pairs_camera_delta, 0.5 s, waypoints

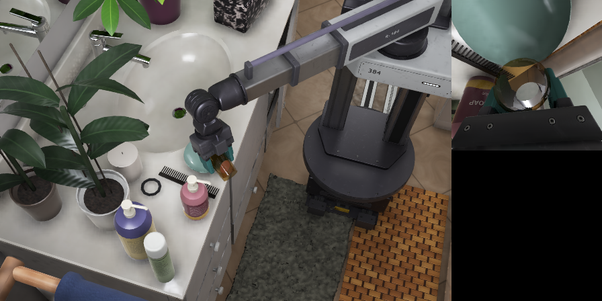R -20 26 1409, 21 72 66, 80 -51 31, 53. Base. Camera 1257, -2 -54 -84

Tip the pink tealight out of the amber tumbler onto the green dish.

position x=-1 y=-4 z=-6 rotation rx=-4.9 ry=+3.2 rz=-1.9 grip=-10 | base forward=+0 left=+0 turn_left=+0.0
